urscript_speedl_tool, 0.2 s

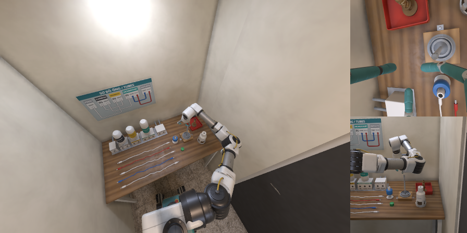R 81 960 662, -6 93 35, -23 33 -91, 48, tips 0 -31 199, 26 15 199, -26 15 199. Base. Camera 1211, 0 79 61, 100 0 0

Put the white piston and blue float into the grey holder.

speedl(in_tool([-0.129, 0.180, 0.019, -0.02, -0.09, -0.99]), a=5)
rq_move(185)
set_thumb([0.000, 0.000, 0.000])
set_index([0.000, 0.000, 0.000])
set_middle([0.000, 0.000, 0.000])
set_base([0.000, 0.000, 0.00])
